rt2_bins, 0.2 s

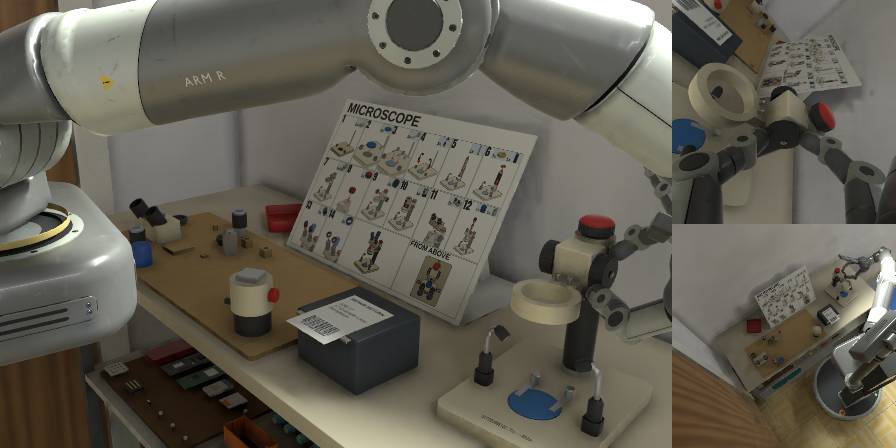R 635 -240 177, 16 92 -35, 69 15 71, 34, tips 0 -30 176, 30 126 156, 0 28 178, -30 126 156. Base. Camera 16 -653 473, 50 80 -34, 85 -53 1

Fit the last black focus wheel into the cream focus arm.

0 128 128 128 128 128 128 193 128 125 128 128 127 129 128 131 128 128 127 129 128 128 128
